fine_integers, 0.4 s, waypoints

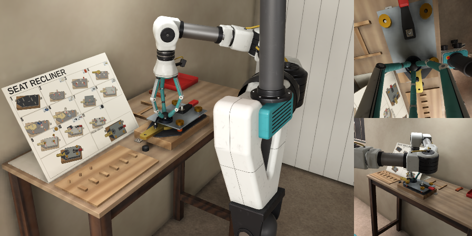R 486 -255 80, 1 0 -100, -77 64 0, 16, tips 0 -12 198, 13 8 198, -13 9 199. Base. Camera -307 791 708, 52 -73 -44, -81 -58 1
48618,-25453,8016,-13223,28398,10,1599,0,-1248,19814,1263,763,19837,-1308,913,19856,0,0,0

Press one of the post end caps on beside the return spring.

48644,-25463,7152,-13379,28448,-64,152,0,139,19326,-1034,-257,18924,887,-401,18875,-3,50,1
